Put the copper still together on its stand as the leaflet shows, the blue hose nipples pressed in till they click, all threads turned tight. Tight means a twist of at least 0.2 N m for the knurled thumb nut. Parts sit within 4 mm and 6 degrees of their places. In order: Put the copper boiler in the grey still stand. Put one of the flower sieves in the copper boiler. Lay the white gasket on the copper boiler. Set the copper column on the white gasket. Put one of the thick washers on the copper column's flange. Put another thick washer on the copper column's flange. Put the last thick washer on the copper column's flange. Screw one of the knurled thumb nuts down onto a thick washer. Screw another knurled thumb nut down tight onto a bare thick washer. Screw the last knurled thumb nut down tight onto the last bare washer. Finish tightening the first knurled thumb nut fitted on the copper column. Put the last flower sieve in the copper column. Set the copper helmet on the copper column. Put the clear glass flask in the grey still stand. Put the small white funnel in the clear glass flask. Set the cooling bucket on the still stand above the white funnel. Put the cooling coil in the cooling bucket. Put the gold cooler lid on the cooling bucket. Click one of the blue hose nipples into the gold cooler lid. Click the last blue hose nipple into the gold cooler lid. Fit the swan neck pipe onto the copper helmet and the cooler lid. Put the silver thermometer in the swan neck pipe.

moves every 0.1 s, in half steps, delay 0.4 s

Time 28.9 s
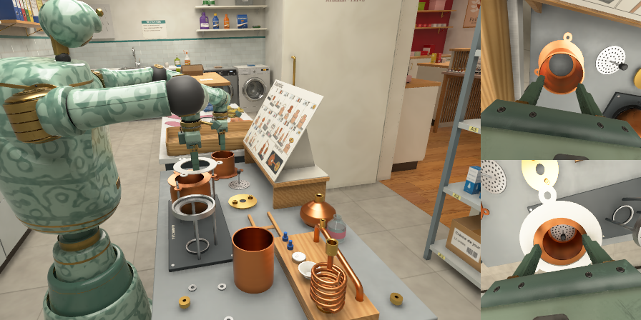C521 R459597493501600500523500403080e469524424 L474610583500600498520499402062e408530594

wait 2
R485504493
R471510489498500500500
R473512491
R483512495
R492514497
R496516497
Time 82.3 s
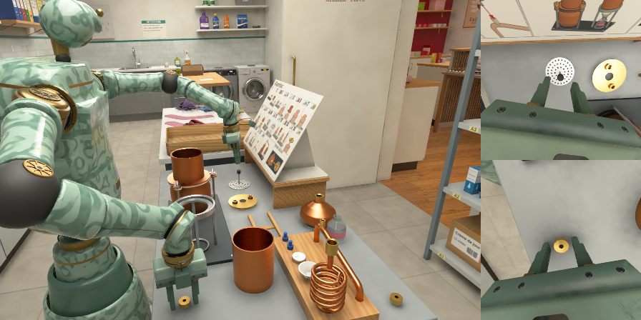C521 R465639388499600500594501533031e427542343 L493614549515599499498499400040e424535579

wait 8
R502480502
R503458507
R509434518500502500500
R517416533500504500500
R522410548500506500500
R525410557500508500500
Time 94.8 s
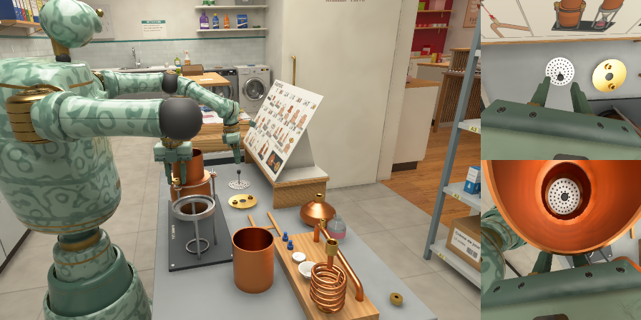C521 R448602472500600500599500515033e470533405 L493614549515599499498499400040e424535579

R500498500500622500500e501470506
R500498500500624500500
R500498500500624500500
R500498500500624500500
R500498500500606500510e499476506
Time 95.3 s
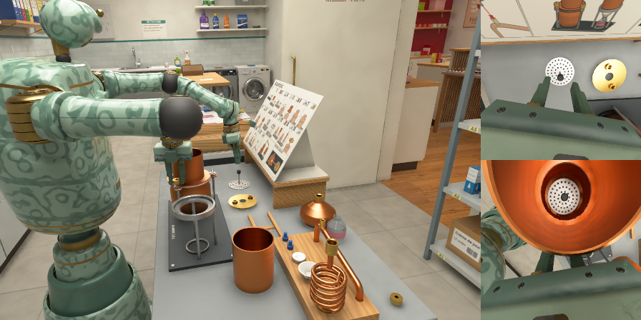C521 R447602472500600500600500493026e470532405 L493614549515599499498499400040e424535579

R500498500500524500503
R498498500500434500497
R498500498500386500500
R498500498500378500500
R498500500500376500500e499536492
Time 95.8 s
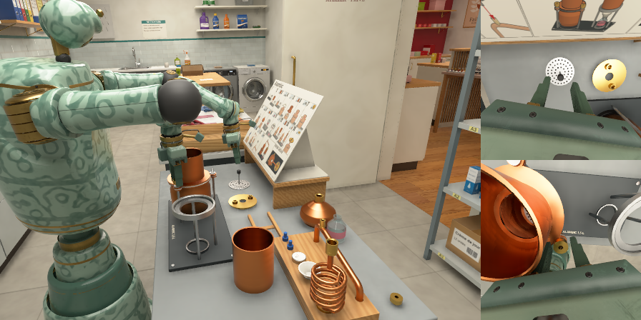C521 R447602472501600500547500412036e470524408 L493614549515599499498499400040e424535579

R500500500500376500500
R500500500500378500500
R500500500500394498492
R500498500500474498500
R498498500500564500481e502486502
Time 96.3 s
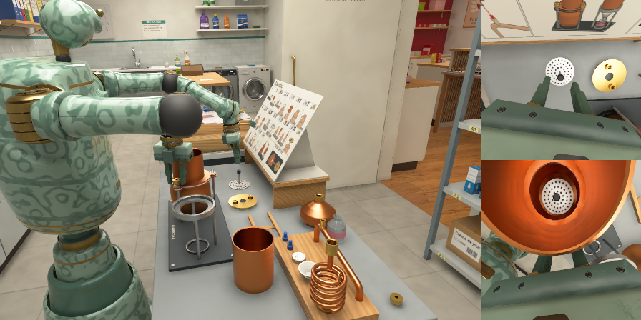C521 R447601472500600500600500494033e470531406 L493614549515599499498499400040e424535579

R498498500500614500500
R500498500500626500500
R500498500500624500500
R500498500500624500500e499472508
R500498500500624502500
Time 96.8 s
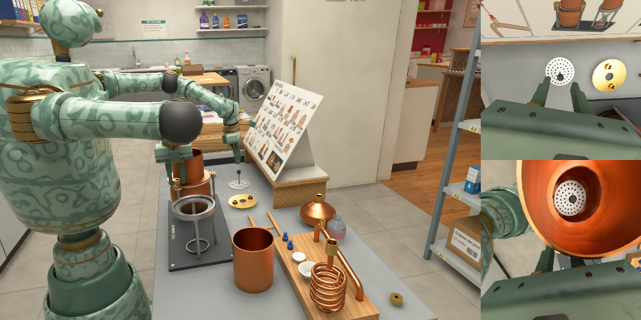C521 R447602472500600500599500515026e470534405 L493614549515599499498499400040e424535579

R500498500500614502500
R500498500500574500500
R500498500500530500500
hold
hold
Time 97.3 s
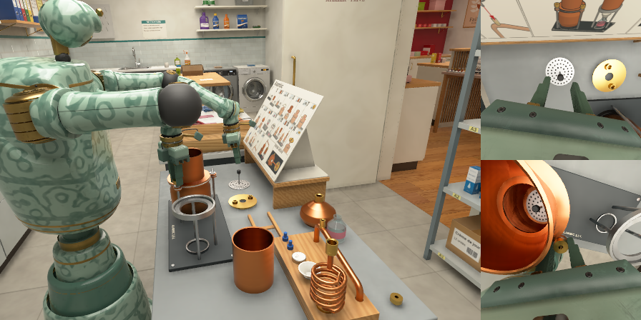C521 R447602472500600500557500418026e470526407 L493614549515599499498499400040e424535579

R500498500500450500510
R500498500500400500507
R500498498500378500500e502536490
R498500498500378500500
R498500500500378500500
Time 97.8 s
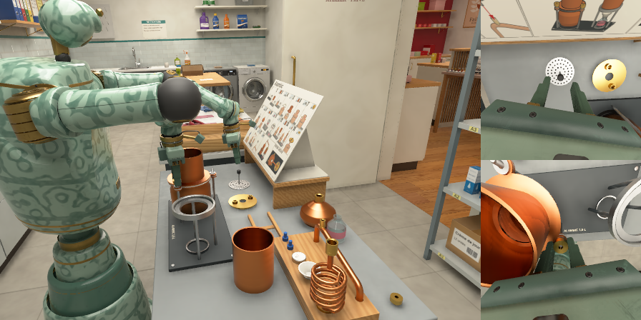C521 R447602472500600500540500409026e470524408 L493614549515599499498499400040e424535579

R498500500500376498500
R498500500500378498500
R498500500500394500492
R500500500500476500500e498512498
R500500500500566500490
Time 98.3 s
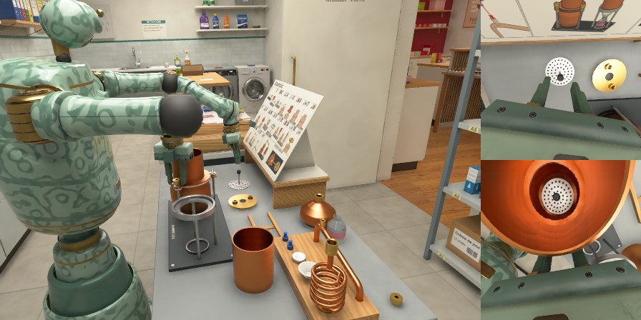C521 R448601472500600500600500494033e470531406 L493614549515599499498499400040e424535579

R500500500500614500490
R500500500500624500490
R500500500500624500500
R500500500500622500500e501470508
R500500500500624500500
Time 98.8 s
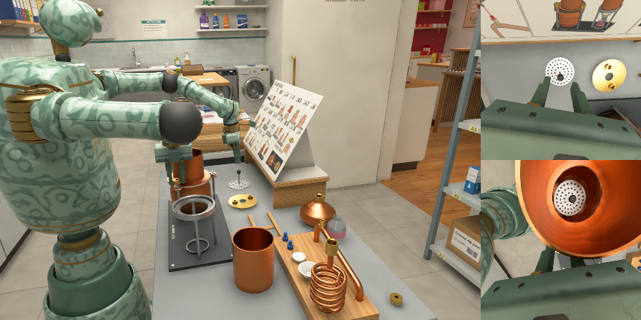C521 R447601472500600500599500515026e470534405 L493614549515599499498499400040e424535579

R500500500500606500510
R500498500500524500503
R498498500500434500497e501522492
R498498498500386500500
R498500498500376500500
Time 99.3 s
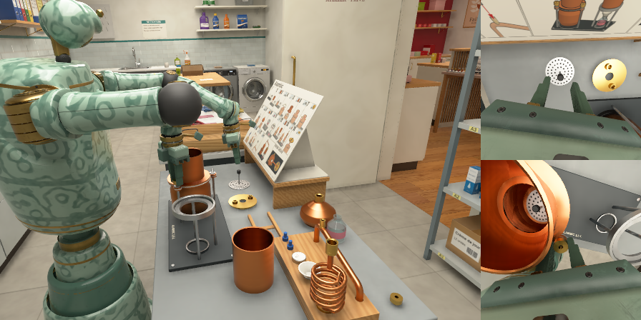C521 R447602472500600500557500418031e470526407 L493614549515599499498499400040e424535579

R500500500500376500500
R500500500500378500500
R500500500500378498500e497538493
R498500500500394498492
R498500500500474500500
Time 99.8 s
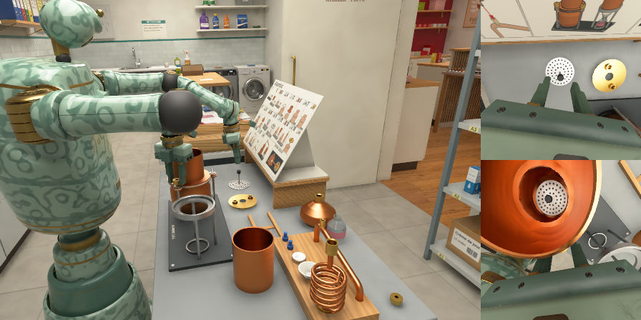C521 R447601472500600500596500472033e470529406 L493614549515599499498499400040e424535579

R500500500500566500484
R500500500500614500500
R500500500500624500500
R500500500500624500500
R500500500500624500500e501472508
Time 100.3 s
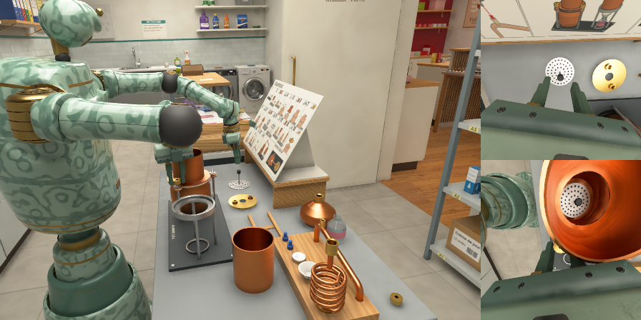C521 R447601472500600500593500536026e470536405 L493614549515599499498499400040e424535579

R500500500500624500500
R500500500500608500510
R500498500500526500503
R500498500500434500508
R500500500500386500500e502534490
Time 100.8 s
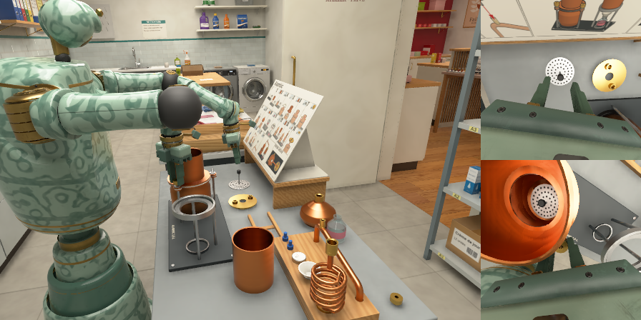C521 R447602472500600500574500433026e470527407 L493614549515599499498499400040e424535579

R498500498500376500500
R498500498500376500500
R498500500500376500500
R498500500500376498500e497538495
R500500500500392498492
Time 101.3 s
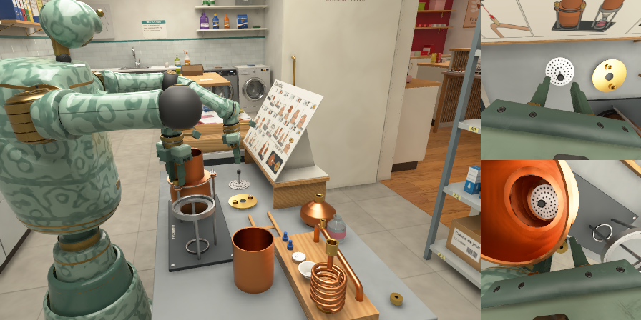C521 R448602472500600500587500451034e470527407 L493614549515599499498499400040e424535579

R500500500500476500500
R498500500500566500486
R498500500500614500500
R500498500500624500500
R500498500498624500500e503470507
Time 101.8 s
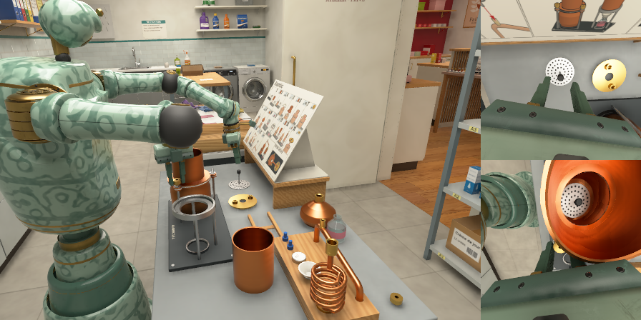C521 R447602472500600500588500547027e470536405 L493614549515599499498499400040e424535579

R500498500500624500500
R500498500500624500500
R500498500500614500500
R500498500500574500500
hold
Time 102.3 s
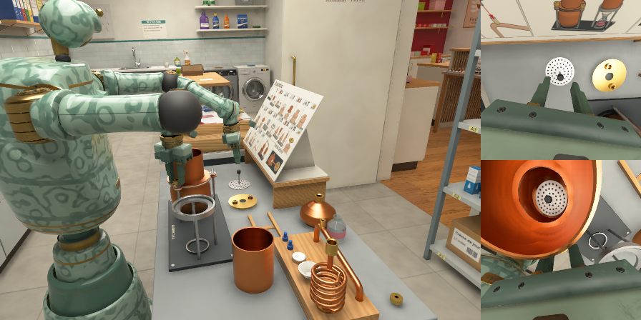C521 R447602472500600500587500450026e470529406 L493614549515599499498499400040e424535579

R500498500500506500500
hold
hold
R500498500500450500510
R500498500500400500508
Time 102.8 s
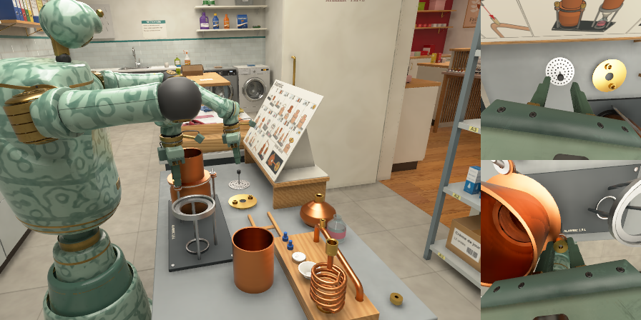C521 R447602472500600500538500407026e470523408 L493614549515599499498499400040e424535579

R500498500500378500500e502536488
R498500498500378500500
R498500498500376500500
R498500500500376500500
R500500500500378498500
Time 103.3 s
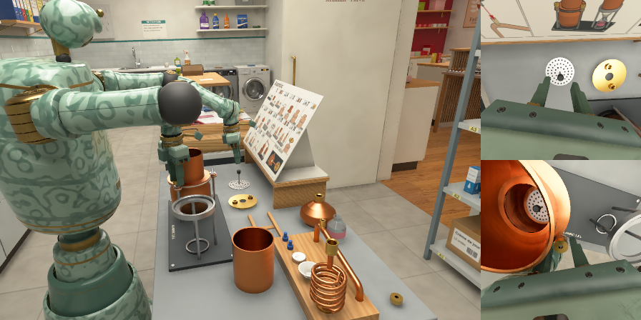C521 R447601472500600500574500433034e470525407 L493614549515599499498499400040e424535579

R500500500500394498492e497530495
R498500500500474500500
R498500500500564500490
R498500500498614500490
R500500500498624500490
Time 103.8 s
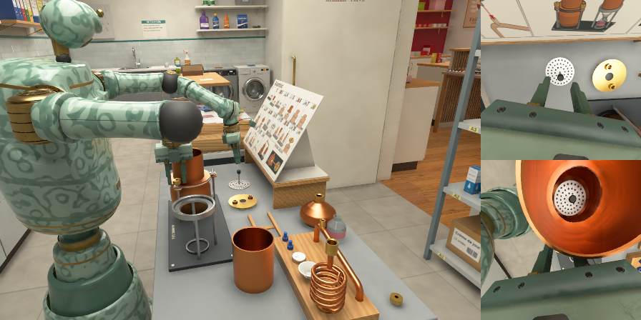C521 R447601472500600500593500535029e470534405 L493614549515599499498499400040e424535579

R500500500500624500500e501474506
R500500500500624500500
R500500500500624500500
R500500500500608500510
R500500500500526500503
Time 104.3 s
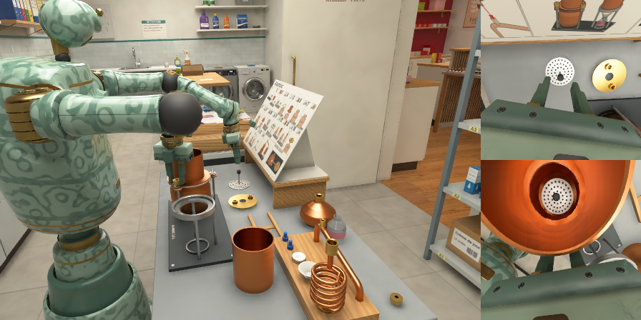C521 R447601472500600500596500471026e470530406 L493614549515599499498499400040e424535579

R500500500500434500507
R500498500500386500500e502534490
R498498498500376500500
R498500498500376500500
R498500500500376498500
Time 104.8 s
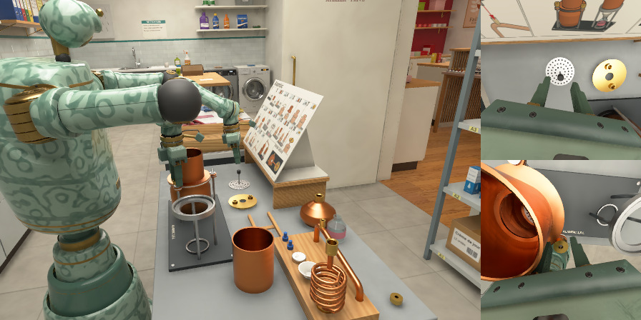C521 R447602472500600500558500418030e470524408 L493614549515599499498499400040e424535579

R500500500500378498500
R500498500500392500492e499530494
R500500500500476500500
R498500500500564500486
R498500500500612500500
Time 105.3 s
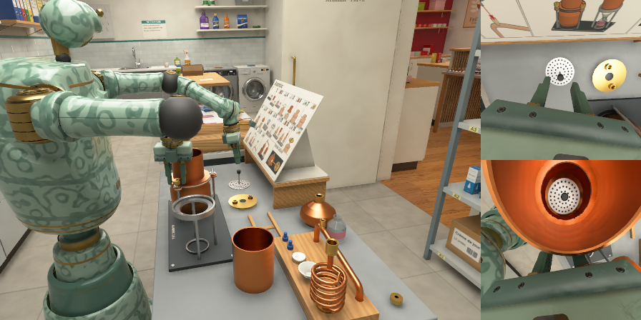C521 R447601472500600500599500515033e470532405 L493614549515599499498499400040e424535579

R500500500500622500500e501470506
R500500500500626500500
R500500500500624500500
R500500500500622500500e498472510
R500500500500608500510
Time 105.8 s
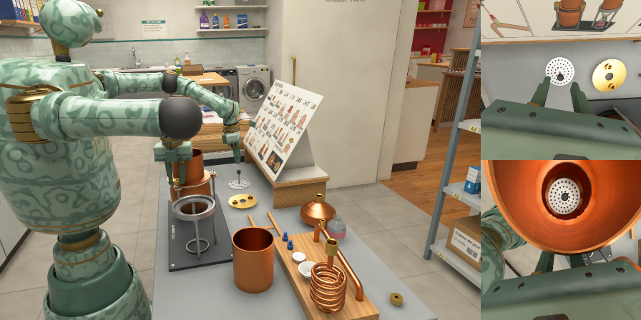C521 R447601472500600500600500493026e470532405 L493614549515599499498499400040e424535579

R500500500500524500500
R500500500500434500506
R500498500500386500500
R500498498500378500500e499534492
R498498500500376500500
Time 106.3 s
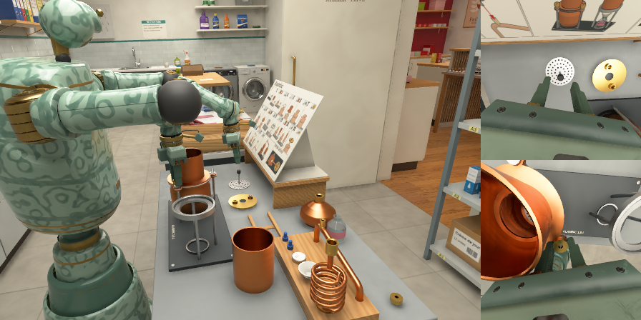C521 R447602472501600500547500412036e470525407 L493614549515599499498499400040e424535579

R498500500500374500500
R498500500500378498500
R500500500500394498492e499530496
R500500500500474498500
R500500500500564500486
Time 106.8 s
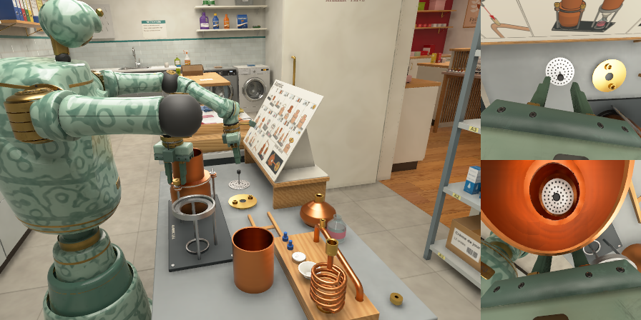C521 R447601472500600500600500493034e470531405 L493614549515599499498499400040e424535579

R500500500500614500500
R500500500500624500500
R500500500500624500500e501472508
R500500500500624502500
R500500500500624502500
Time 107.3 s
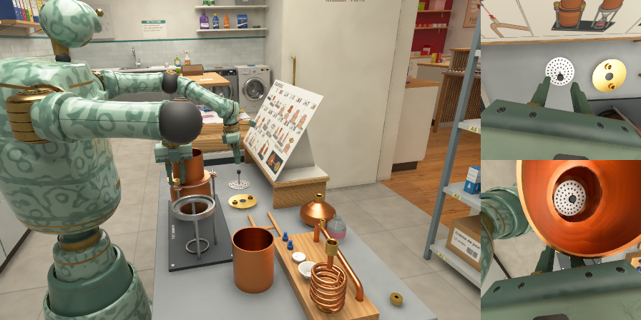C521 R447601472500600500599500515026e470534405 L493614549515599499498499400040e424535579

R500500500500616500500
R500500500500574500500
R500500500500530500500
hold
hold
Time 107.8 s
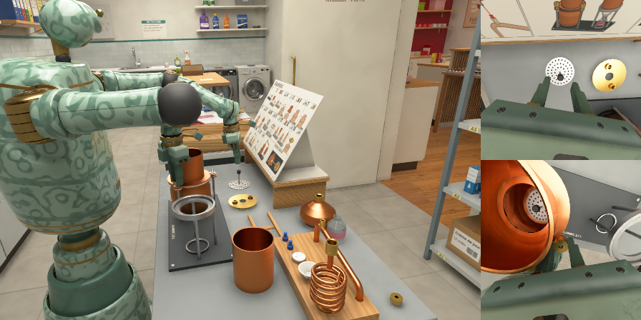C521 R447601472500600500558500418026e470526407 L493614549515599499498499400040e424535579

R500500500500450500510e501520494
R500500500500400500507
R500500498500378500500
R498498498500378500500
R498498500500378498500
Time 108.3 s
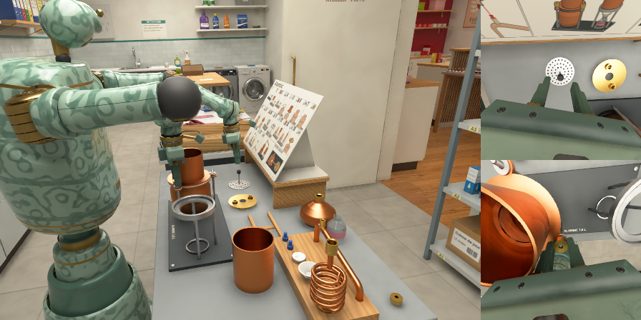C521 R447601472500600500540500408027e470523408 L493614549515599499498499400040e424535579

R498500500500376498500e499536494
R500500500500376500500
R500500500500392500492
R500500500500476500500
R498500500500566500484
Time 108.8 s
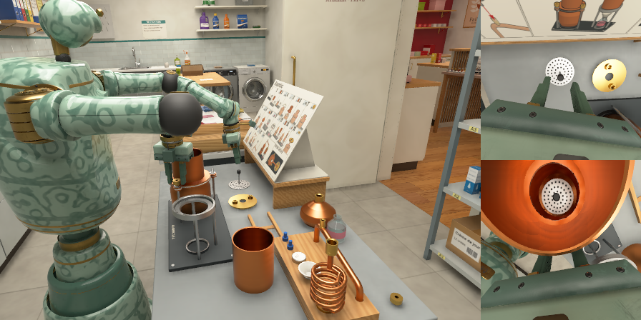C521 R447601472500600500600500493033e470530406 L493614549515599499498499400040e424535579

R498500500500614500500e501474506
R500500500498624500500
R500500500498622500500
R500500500500624500500
R500500500500624500500e499472508
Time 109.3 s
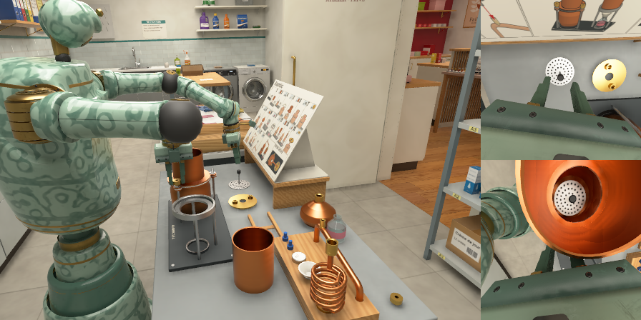C521 R447601472500600500599500515026e470534405 L493614549515599499498499400040e424535579

R500498500500608500510
R500498500500524500500
R500498500500434500500
R498500500500386500500
R498500498500376500500e502534490
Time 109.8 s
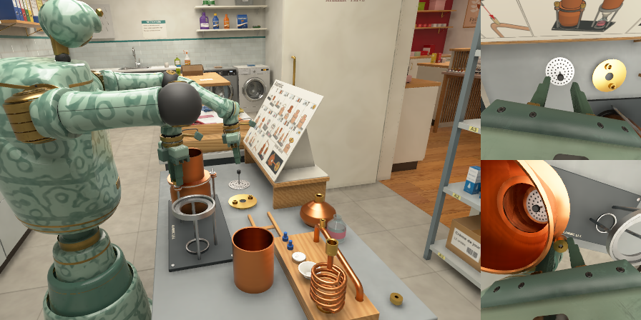C521 R447602472500600500558500418027e470526407 L493614549515599499498499400040e424535579

R498500500500376500500
R500500500500378500500
R500498500500378498497
R498500500500392498489e497534493
R498500500500474500500
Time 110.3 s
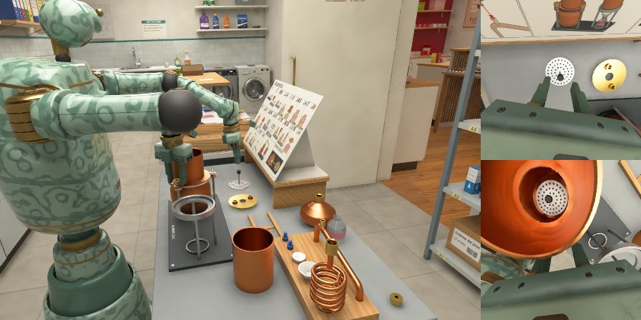C521 R447602472500600500596500472036e470529406 L493614549515599499498499400040e424535579

R498500500500566500490
R500500500500614500490
R500500500500622500490
R500500500500624500500
R500500500500624500500e501472508
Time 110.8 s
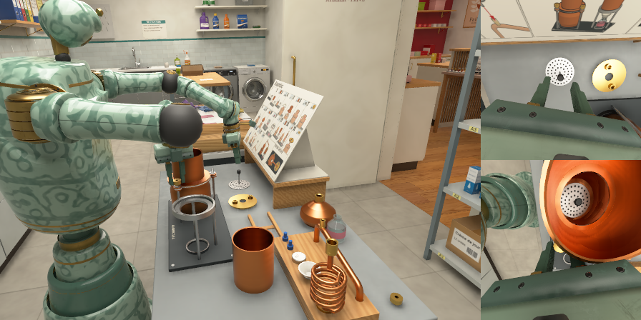C521 R447601472500600500594500535026e470536405 L493614549515599499498499400040e424535579

R500500500500622500500
R500500500500608500510
R500500500500526500503
R500500500500434500506
R498498498500386500500e502534486
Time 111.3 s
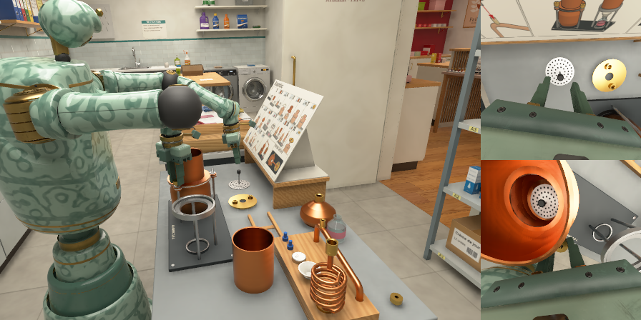C521 R447601472500600500574500432026e470527407 L493614549515599499498499400040e424535579

R498498498500376500500
R498500500500378500500
R500500502500376500500
R500500500500376500500
R500500498500392498492
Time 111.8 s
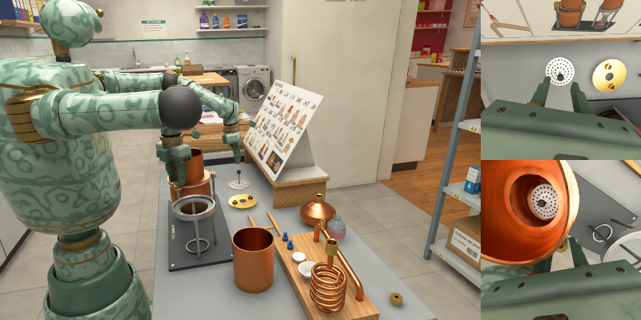C521 R447601472500600500587500450033e470528407 L493614549515599499498499400040e424535579

R498500500500474498500e498512498
R498498500500566500490
R498498500500614500490
R500498500500624500490
R500498500500624500500
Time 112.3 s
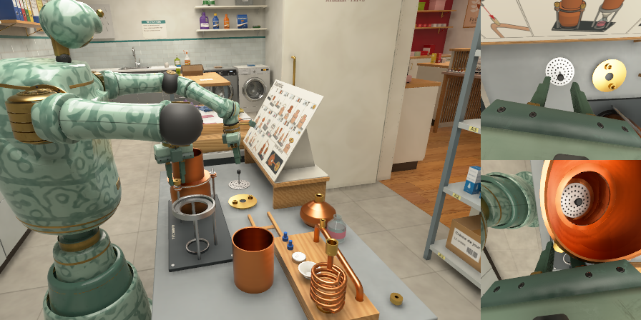C521 R447602472500600500588500547027e470535405 L493614549515599499498499400040e424535579

R500498500500624500500e501472508
R500498500500622502500
R500498500500614502500
R500498500500576500500
hold
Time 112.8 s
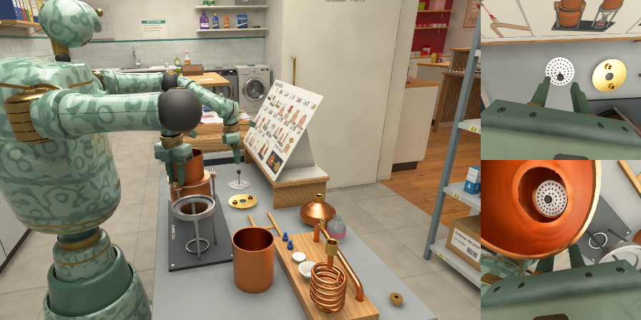C521 R447602472501600500587500450026e470529406 L493614549515599499498499400040e424535579

hold
hold
R500498500500450500510
R500498500500402500507
R500498500500380500500
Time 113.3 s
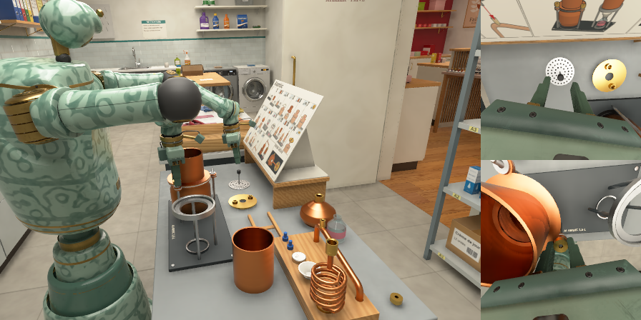C521 R447602472500600500538500407026e470523408 L493614549515599499498499400040e424535579

R500500498500376498500e500538490
R498500500500378498500
R498500500500376500500
R498500500500376500500
R500500500500394500492
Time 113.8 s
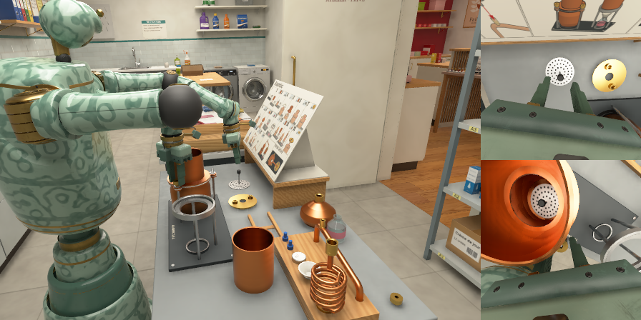C521 R447601472500600500587500451033e470527407 L493614549515599499498499400040e424535579

R500500500500476500500
R500500500500566500481e502488502
R500500500500614498500
R500500500500624500500
R500500500500624500500
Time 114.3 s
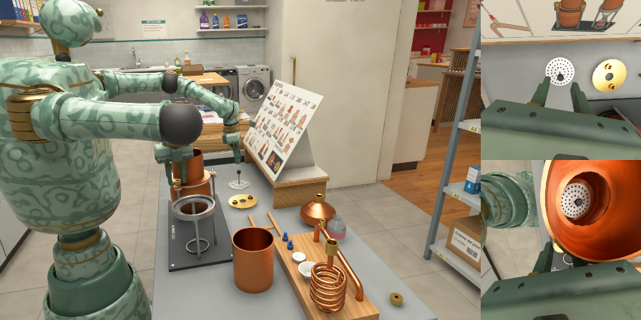C521 R447601472500600500588501547026e470535405 L493614549515599499498499400040e424535579

R500500500500626500500e499472508
R500500500498624500500
R500498500500606500510
R500498500500524500503
R500498500500436500506
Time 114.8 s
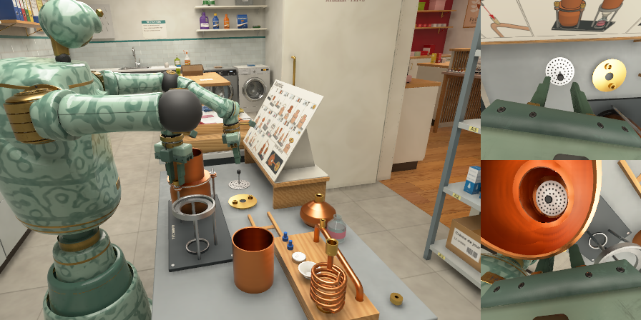C521 R447602472500600500587500451026e470529406 L493614549515599499498499400040e424535579

R498500498500386500500e501534492
R498500498500376500500
R498500500500378500500
R500498500500378498500
R500500500500376498500e499534494
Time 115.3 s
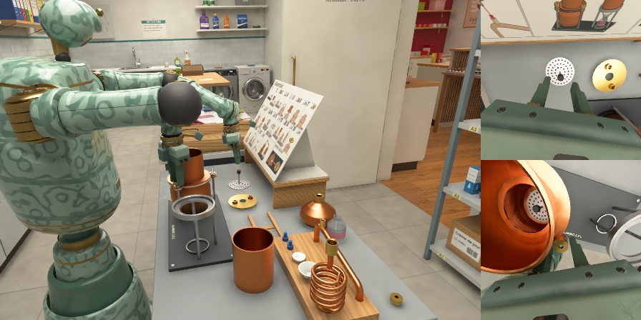C521 R448601472500600500574500433033e470526407 L493614549515599499498499400040e424535579

R498500500500392498492
R498500500500476500500
R498498500500564500490
R498498500500614500490
R500498500500624500490e501470506
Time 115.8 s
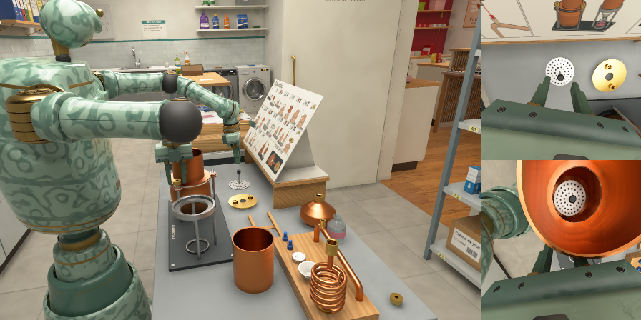C521 R447602472500600500593500536031e470534405 L493614549515599499498499400040e424535579

R500498500500624500500
R500498500500622500500
R500498500500622500500
R500498500500616502500e499474506
R500498500500574502500
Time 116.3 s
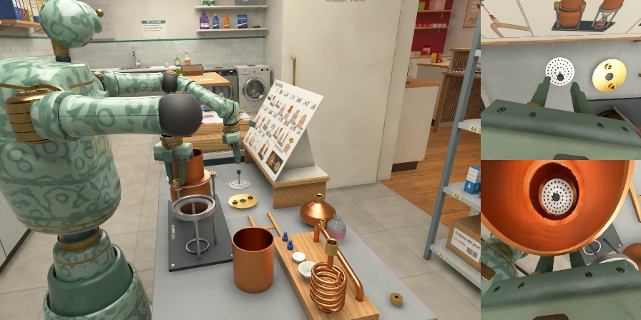C521 R447602472500600500596500470026e470531406 L493614549515599499498499400040e424535579

R500498500500528500500
hold
hold
hold
R500498500500500500510
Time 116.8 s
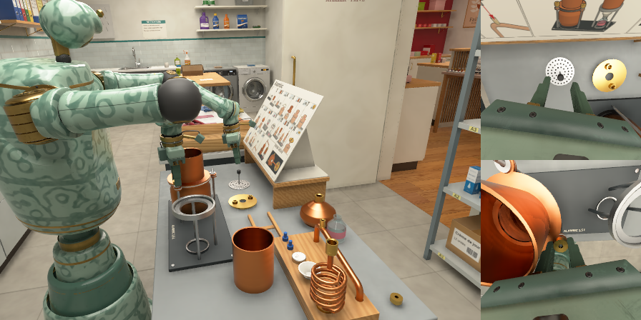C521 R447602472500600500538500408026e470524408 L493614549515599499498499400040e424535579

R500498500500500500508
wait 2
R498492500
R498480500
R498470500
R498468500
